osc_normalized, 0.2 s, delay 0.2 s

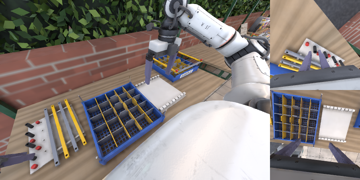R 350 -370 295, 0 1 -100, -8 -100 -1, 128. L 507 285 58, 25 -24 -94, 69 72 0, 30. Base. Head -38 44. Camera 134 -51 559, 56 -45 -70, -62 -78 0

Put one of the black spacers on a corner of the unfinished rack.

[0.000, 0.000, 0.000, 0.000, 0.000, 0.000, -1.00, 0.003, -0.002, -0.009, 0.000, 0.000, 0.000, 1.00, 0.000, 0.000, 0.000, 0.000, 0.000]
